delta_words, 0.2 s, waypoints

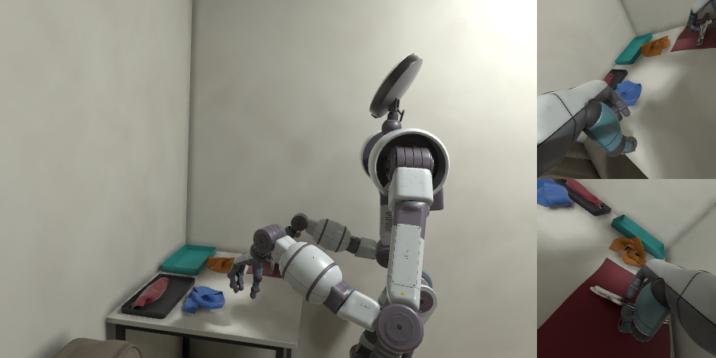R 65 682 1747, 0 100 0, -99 0 12, 9, tips 24 37 133, 27 78 136, 8 54 92. L -45 574 1214, 0 100 0, 73 0 -68, 48, tips 21 -24 153, 30 -92 154, 6 -93 154. Base. Camera 704, 1 14 99, 100 -6 0

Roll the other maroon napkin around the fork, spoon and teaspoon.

R up 7 open 1t500499500i499501499m500500501 L right 0 open 1t500500500i500500500m500500500 B500500500
